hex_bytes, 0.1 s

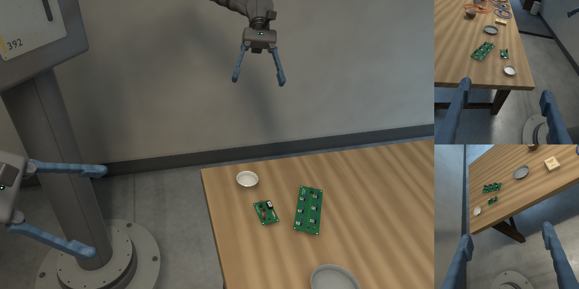R -204 435 366, 72 63 27, 4 35 -94, 124. L 122 477 892, -4 54 -84, -100 -10 -1, 124. Camera 1435, 0 63 78, 100 0 0

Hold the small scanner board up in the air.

80080080080080080000082A80F9007E57A57A5000
